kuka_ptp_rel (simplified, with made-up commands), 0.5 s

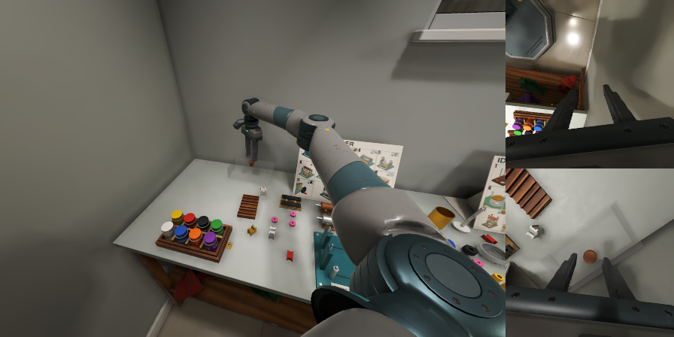R joints 91 42 -90 49 -90 90 -79, 752 -498 128, 0 0 -100, 100 -9 0, 54. L joints 72 82 -44 131 102 -99 20, 435 407 269, 23 -13 -96, 50 87 0, 58. Torso joints 667. Base. Head -36 36. Camera 126 -51 608, 65 -48 -59, -59 -81 0

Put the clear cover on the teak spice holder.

R: PTP_REL {A1 -3.26, A2 -0.38, A3 -0.04, A4 -0.75, A5 -0.33, A6 -3.28, A7 -0.36}
